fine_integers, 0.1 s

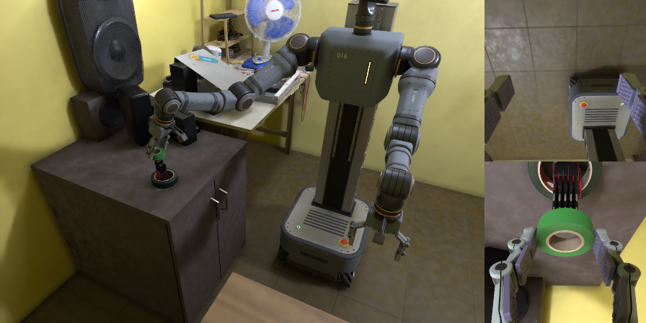R 581 -567 826, -1 -38 -92, 100 -1 0, 60. L 641 216 760, 0 0 -100, 0 -100 0, 106. Camera 1325 172 1446, -74 -38 -56, -46 89 -1
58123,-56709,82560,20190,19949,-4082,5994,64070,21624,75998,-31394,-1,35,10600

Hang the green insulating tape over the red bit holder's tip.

58098,-56641,82516,20163,19878,-3954,5018,64087,21589,75993,-31407,1,16,10600
